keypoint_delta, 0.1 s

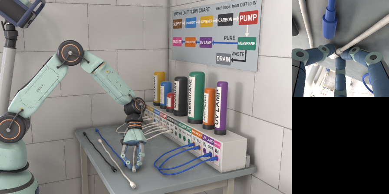R -44 510 1115, 2 84 -54, 99 6 13, 10, tips 0 -18 146, 5 6 143, -11 6 147. Base. Camera 523, 0 20 98, 100 0 0

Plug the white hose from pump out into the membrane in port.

R500507498486500500512502503t500533479i470479470m537479463
